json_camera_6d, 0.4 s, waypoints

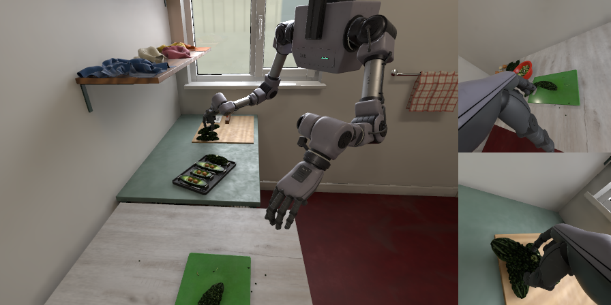R -126 -158 1531, 3 88 48, -62 -36 70, 26, tips 14 19 124, 23 74 125, 5 44 63, -12 43 56, -28 40 52. L 155 150 629, 3 88 47, 86 -26 44, 96, tips 15 12 123, 26 -105 124, 5 -106 125, -16 -106 122, -40 -102 103. Base. Camera 674, -3 -88 -47
{"right": {"position": [-0.126, -0.158, 1.531], "rotation": [-0.781, 0.322, -0.535, -0.623, -0.357, 0.696], "gripper": 0.026, "thumb": [0.014, 0.019, 0.124], "index": [0.023, 0.074, 0.125], "middle": [0.005, 0.044, 0.063], "ring": [-0.012, 0.043, 0.056], "little": [-0.028, 0.040, 0.052]}, "left": {"position": [0.155, 0.150, 0.629], "rotation": [-0.510, -0.396, 0.764, 0.860, -0.261, 0.439], "gripper": 0.096, "thumb": [0.015, 0.012, 0.123], "index": [0.026, -0.105, 0.124], "middle": [0.005, -0.106, 0.125], "ring": [-0.016, -0.106, 0.122], "little": [-0.040, -0.102, 0.103]}, "base": [0.000, 0.000, 0.000]}

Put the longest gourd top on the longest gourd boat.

{"right": {"position": [-0.128, -0.112, 1.446], "rotation": [-0.389, 0.449, -0.805, -0.921, -0.159, 0.356], "gripper": 0.011, "thumb": [0.016, 0.030, 0.122], "index": [0.022, 0.063, 0.123], "middle": [0.005, 0.044, 0.063], "ring": [-0.012, 0.043, 0.056], "little": [-0.027, 0.040, 0.051]}, "left": {"position": [0.155, 0.150, 0.629], "rotation": [-0.510, -0.396, 0.764, 0.860, -0.261, 0.439], "gripper": 0.096, "thumb": [0.015, 0.012, 0.123], "index": [0.026, -0.105, 0.124], "middle": [0.005, -0.106, 0.125], "ring": [-0.016, -0.106, 0.122], "little": [-0.040, -0.102, 0.103]}, "base": [0.000, 0.000, 0.000]}
